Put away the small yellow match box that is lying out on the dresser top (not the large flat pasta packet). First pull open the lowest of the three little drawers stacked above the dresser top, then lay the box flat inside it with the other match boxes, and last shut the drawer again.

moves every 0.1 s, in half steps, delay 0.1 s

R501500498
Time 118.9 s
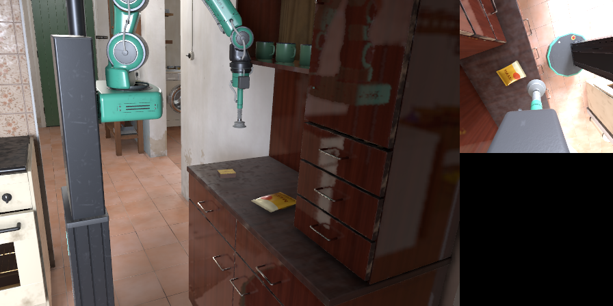C518 R511571540502600503403503478040e455445532

R505508491498502495500
R514522478496506486500
R523532467496510477500
R528540461500512470500
R531542460502512467500
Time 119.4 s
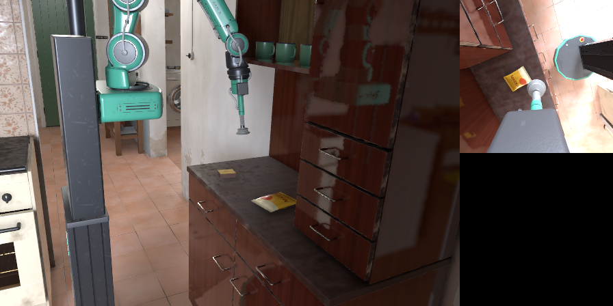C518 R514576535515599501403515483040e456446531

R532544458501512464500
R532544458500512463500e535526485
R530544457499512465500e547532485
R535546453503508465500e558544468
R539550449509504466500
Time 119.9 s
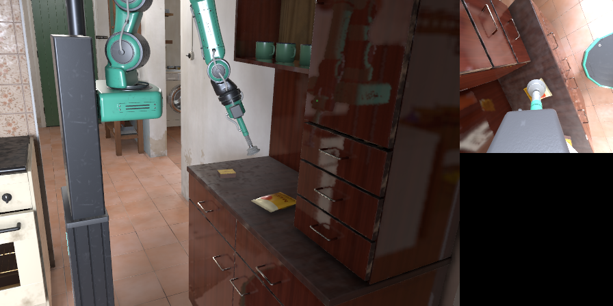C518 R523589523545589498411545494040e464452527

R541554450517498468500
R542552452521494470500
R540552456521490470500
R541552459517488468500
R542550461514488466500
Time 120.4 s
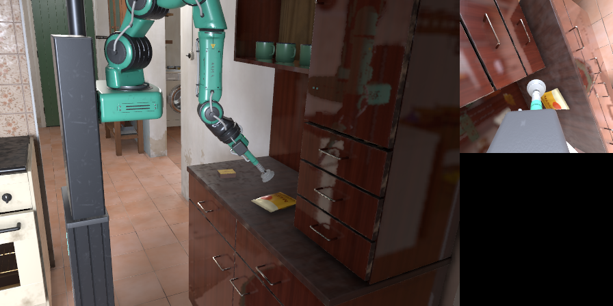C518 R534604510568572514427568500040e480473506

R543550462512488466500
R543548467509486466500
R545548472507486467460
R546546479502486467500
R545542484499486468500
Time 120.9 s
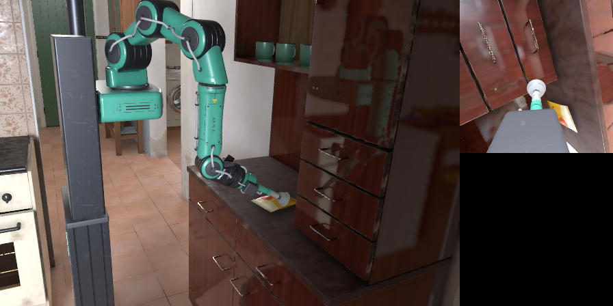C518 R547618501583546530452588499040e483504486

R546538491499486468500
R546534500498486470500
R541528509496488477500
R536520513496494486500
R534516514499498493500
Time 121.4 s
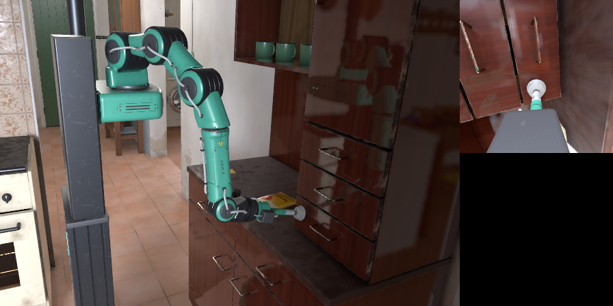C518 R559627500588524542477597493000e482533484

R531514515499500497500
R521510512
R512502507
hold
hold
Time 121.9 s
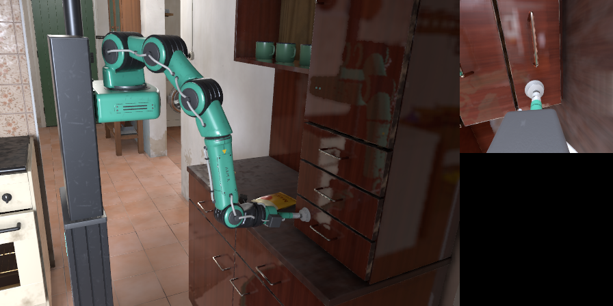C518 R564630502588522542479598493000e484540489

R505500503
R492500498
R474498488
R444498474
R415498460
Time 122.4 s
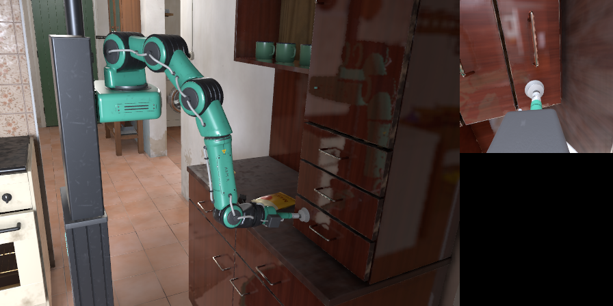C518 R562630501588522542479598493000e484540488

R400498454
R399498452
R399498452
R403498456
R408498456
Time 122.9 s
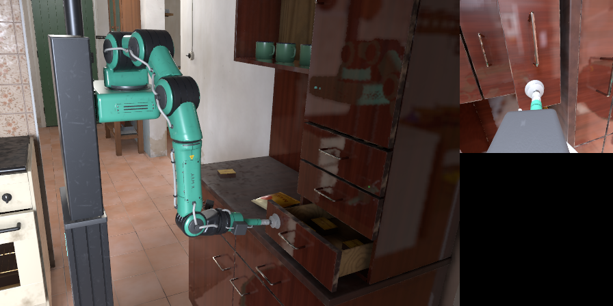C518 R536630489588522542479598492000e470537474

R413498459
R429498468
R447498476500502500530
R468498487
R483498493499500502500
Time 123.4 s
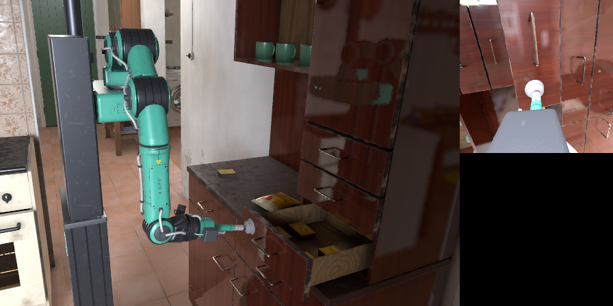C518 R519630481588522542480598492000e455537465

hold
hold
hold
hold
hold
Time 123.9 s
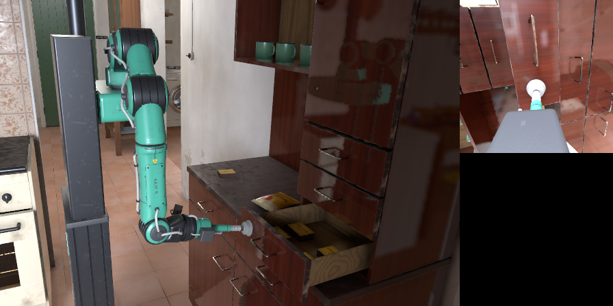C518 R517630480588522542479597492040e453536464

hold
hold
hold
R502500505
hold
hold
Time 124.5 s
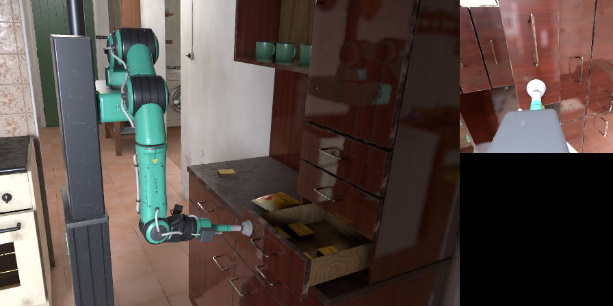C518 R518630480588523542479597492040e453536464

R501498503
hold
hold
R481496515493500501500
R460492531485498503500
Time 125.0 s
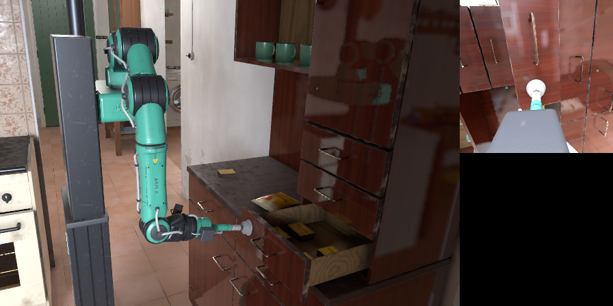C518 R517630480588523542479597491040e453536464

R458488548474496506500
R467486560467494507500
R476486569466490509500
R484486571466488509500
R501488569466486509500
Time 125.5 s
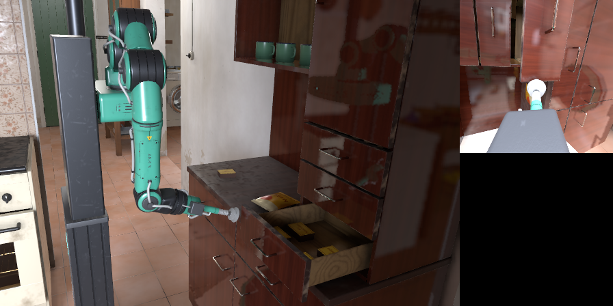C518 R508627495584540538474590464040e452522465

R517490569466484509500
R533492561467484510500
R545494552470482509500
R555494546471480507500
R558496543469480506500
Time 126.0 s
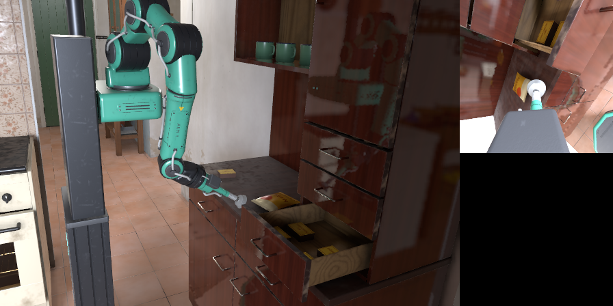C518 R516624512574558535475571435040e470507479

R557496550470480500500
R557494558474476493500
R547496569474476490500
R531498576474476488500
R510502585475476487500
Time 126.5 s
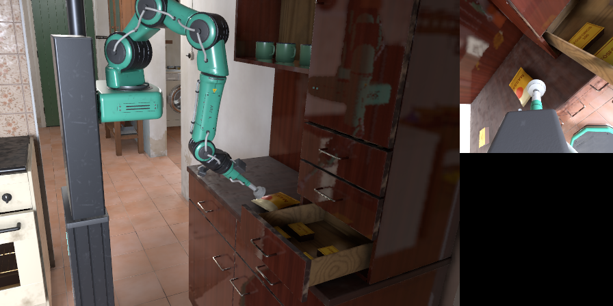C518 R531623529568565533493551414040e485499503

R499502589475476487500
R487502591474478486500
R478504590474480486500
R470506593471480486500
R468506592471480486500
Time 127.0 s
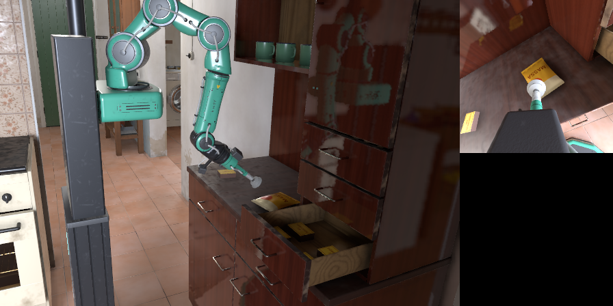C518 R528624554569565532518527405040e489501529

R461506593471480486500
R457506591471482486500
R458506593468484487500
R457506595467486489500
R455508594469486490500
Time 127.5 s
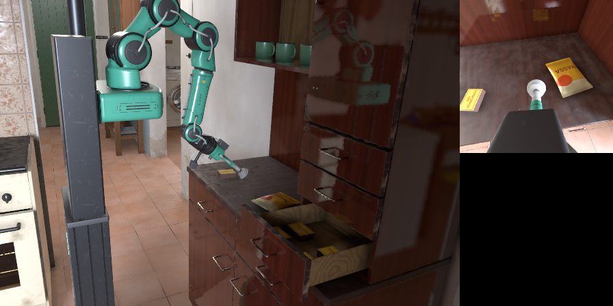C518 R518626581572564525536496407040e477503565

R455506594469486490500
R456506592467486493500
R458506589467486498500
R460506581468486508500
R463506576471486516500
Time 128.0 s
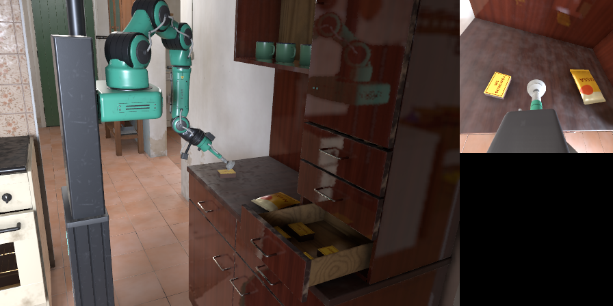C518 R505629607573567515547466419040e454504589

R468504571473484520500
R468504567475482521500
R474504556479484518500
R479502548485486515500
R487502525492492510500
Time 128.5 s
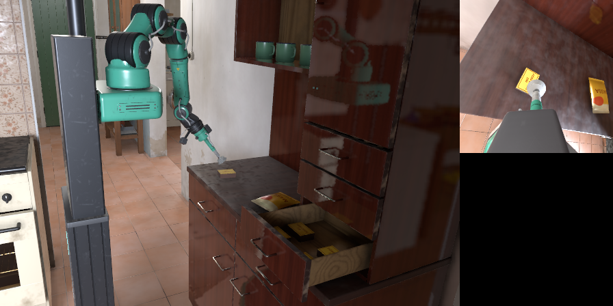C518 R497630626559580508564459435040e449499597

hold
hold
hold
hold
R501498498
R504506500501500503460
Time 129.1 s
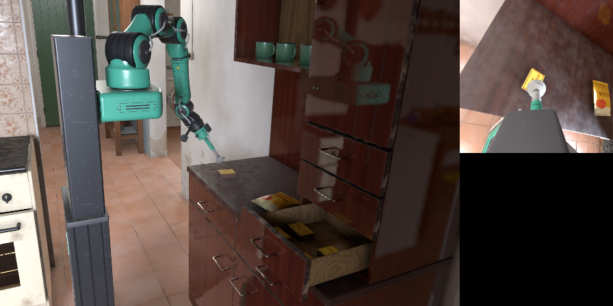C518 R496630628557582507567460438040e449499598

R515522501499500511500
R521536503498500517500
R525544504497500521500
R523542504497500519500
R520532502499500511500
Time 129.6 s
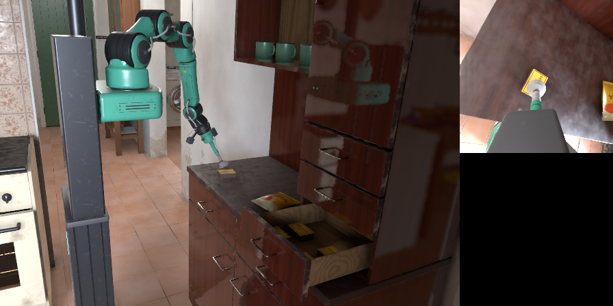C518 R500638630547588506571466438000e456503598

R518526501502500505500
R516524500
R513518498
hold
hold
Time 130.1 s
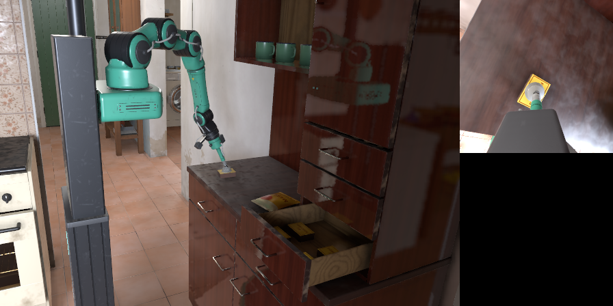C518 R505644631541591506573471438000e462510597

hold
hold
R500478496499500490500
R498450492500500484500
R497434489502500480500
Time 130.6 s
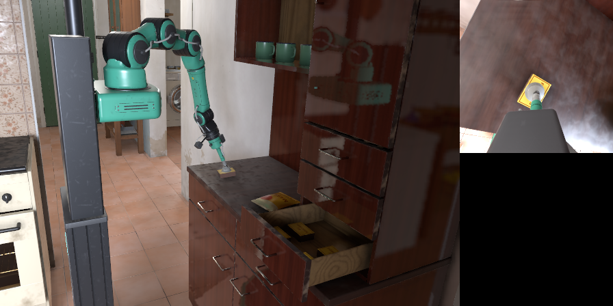C518 R504643629542591506573470438000e462509597

R501440482502500480500
R505464487502500488500
R505490496501500494500
hold
hold
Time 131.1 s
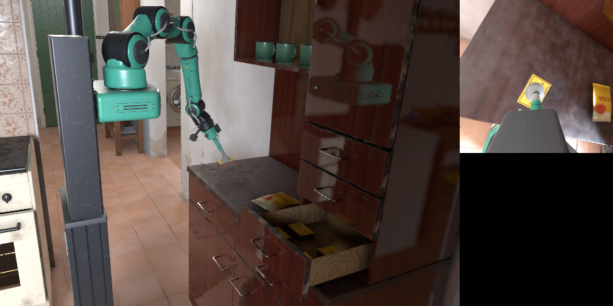C518 R504631626551585507569463438000e458499595

R502500501500500496500
hold
R509494487502500492500
R522484464501500485500
R533474440504498477500
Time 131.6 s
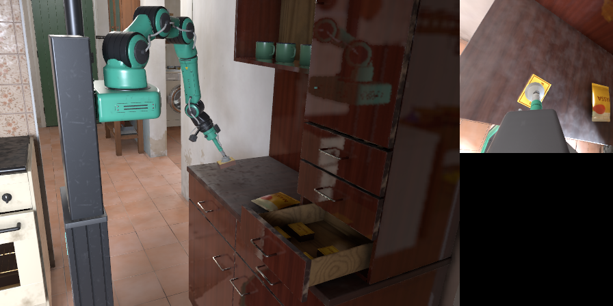C518 R504631625554584507569462438000e457499595

R539466424505496471500
R542462416505498473500
R542462411503498481500
R540466410500498491500
R539468407500498496500
